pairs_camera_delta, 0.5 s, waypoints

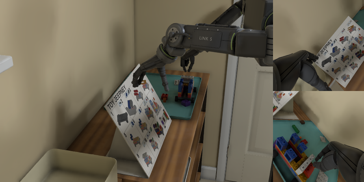R 259 -108 1828, 2 91 41, -100 1 3, 0, tips 13 32 104, 13 47 106, 5 37 63, -9 33 56, -18 33 50. L 50 -17 1130, 1 91 41, 88 19 -44, 81, tips 13 10 103, 18 -89 104, 3 -90 105, -11 -90 102, -24 -88 86. Base. Camera 1570, -1 -91 -41

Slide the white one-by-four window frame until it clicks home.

R: position x=+2 y=+10 z=-7 rotation rx=+0.5 ry=+10.9 rz=+5.5 thumb thumb_x=+0 thumb_y=+0 thumb_z=+0 index index_x=+0 index_y=+0 index_z=+0 middle middle_x=+0 middle_y=-1 middle_z=-1 ring ring_x=+0 ring_y=+0 ring_z=+0 little little_x=+0 little_y=+0 little_z=+0 | L: position x=-1 y=+1 z=+0 | base forward=+0 left=+0 turn_left=+0.0
